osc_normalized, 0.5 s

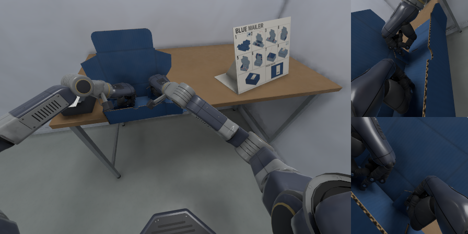R 647 19 844, 52 24 -82, 72 39 57, 0, tips 21 44 80, 17 47 124, 6 44 74, -10 40 66, -22 38 60. L 600 119 815, 23 -8 -97, -55 82 -19, 0, tips 21 -44 81, 17 -48 125, 6 -44 74, -10 -40 66, -22 -38 60. Base. Head -8 48. Camera 108 -11 1241, 67 -10 -74, -14 -99 0

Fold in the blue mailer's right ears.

[0.009, 0.019, -0.001, -0.065, -0.056, -0.004, 1.00, 0.000, 0.000, 0.000, -0.006, 0.012, 0.003, 0.000, 0.000, 0.000, 0.000, 0.000, 0.000, 0.000, 0.000, 0.000, -0.001, 0.002, 0.000, 0.000, 0.000, 0.000, 1.00, 0.000, 0.000, 0.000, -0.004, -0.011, 0.001, 0.000, 0.000, 0.000, 0.000, 0.000, 0.000, 0.000, 0.000, 0.000, 0.000, 0.000, 0.000, 0.000, 0.000]
